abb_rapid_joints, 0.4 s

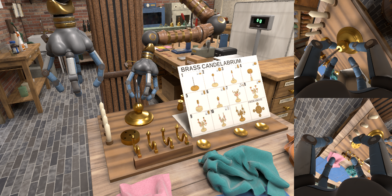R joints 56 82 -98 107 80 -85 -35, 653 -286 289, -1 0 -100, 5 100 0, 91, tips 0 -56 179, 56 0 179, 0 55 179, -55 0 179. L joints 50 52 -123 126 19 -69 93, 484 -29 124, 38 -34 -86, -93 -9 -37, 62, tips 0 40 178, 40 0 178, 0 -41 179, -41 0 179. Torso joints 561. Base. Camera 1278 -249 515, -86 27 -44, 32 95 -4
T_ROB_R: MoveAbsJ [55.7,81.7,-97.8,106.6,79.9,-84.9,-35.4], vmax, fine, tool0;
T_ROB_R: g_MoveTo 91.4;
T_ROB_R: Set_thumb [0.0,-55.9,178.7];
T_ROB_R: Set_index [55.6,0.0,179.0];
T_ROB_R: Set_middle [0.0,55.1,179.0];
T_ROB_R: Set_ring [-55.1,0.0,179.0];
T_ROB_L: MoveAbsJ [49.9,52.5,-123.2,125.8,18.6,-69.3,93.1], vmax, fine, tool0;
T_ROB_L: g_MoveTo 62.2;
T_ROB_L: Set_thumb [0.0,40.5,178.3];
T_ROB_L: Set_index [40.3,-0.1,178.3];
T_ROB_L: Set_middle [0.0,-41.3,178.6];
T_ROB_L: Set_ring [-40.6,0.1,178.6];
Set_torso [561.3];
Set_base [0.0,0.0,0.0];

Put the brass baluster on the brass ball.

T_ROB_R: MoveAbsJ [55.7,81.6,-97.9,106.4,79.8,-84.9,-35.4], vmax, fine, tool0;
T_ROB_R: g_MoveTo 91.7;
T_ROB_R: Set_thumb [0.0,-55.8,179.1];
T_ROB_R: Set_index [55.5,0.0,179.1];
T_ROB_R: Set_middle [0.0,55.5,179.1];
T_ROB_R: Set_ring [-55.5,0.0,179.1];
T_ROB_L: MoveAbsJ [53.6,61.4,-123.7,132.0,30.7,-73.0,89.0], vmax, fine, tool0;
T_ROB_L: Set_thumb [0.0,40.6,178.3];
T_ROB_L: Set_index [40.0,-0.2,178.3];
T_ROB_L: Set_middle [0.0,-41.1,178.6];
T_ROB_L: Set_ring [-40.0,-0.3,178.6];
Set_torso [562.1];
